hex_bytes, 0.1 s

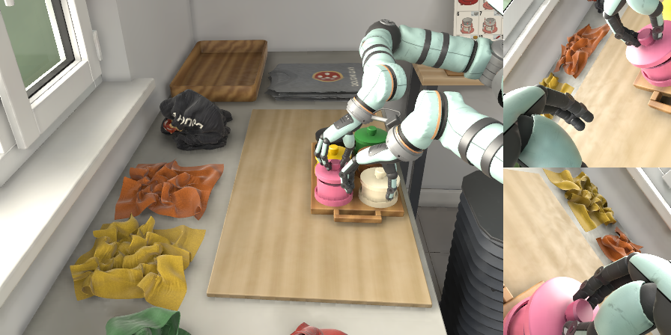R 158 572 914, 0 100 0, -99 0 -11, 18, tips 13 24 104, 20 55 105, 6 55 105. L 194 525 741, 0 100 0, 89 0 -45, 60, tips 13 -3 104, 20 -76 105, 6 -76 105. Base. Camera 690, -3 53 85, 100 5 0

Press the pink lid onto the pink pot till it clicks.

800800800800800800F5E80080080080080080080080080080080080080080080041E800800800800800800800800800800800800
